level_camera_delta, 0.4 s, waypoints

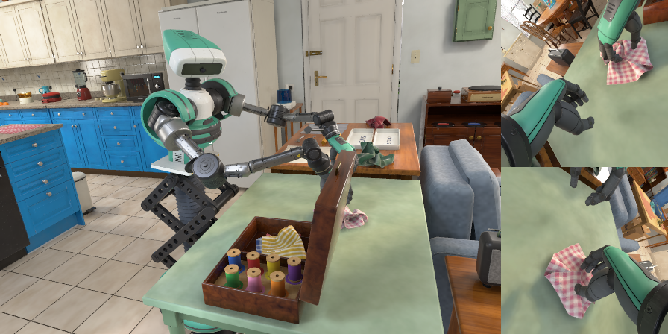R 233 515 1075, -6 99 -15, 85 13 51, 34, tips 15 23 124, 21 71 125, 4 72 125, -13 72 122, -28 73 109. L 305 471 1253, -1 100 1, -56 -1 83, 33, tips 15 -23 124, 21 -71 125, 4 -71 125, -12 -72 122, -27 -74 109. Base. Camera 564, -3 32 95, 100 9 0

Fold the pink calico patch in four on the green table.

R502516501500500500501t500500500i500500500m500500500r500500500l499501500 L500500500500500500501t500500500i500500500m500500500r500499500l500500500 B500500500
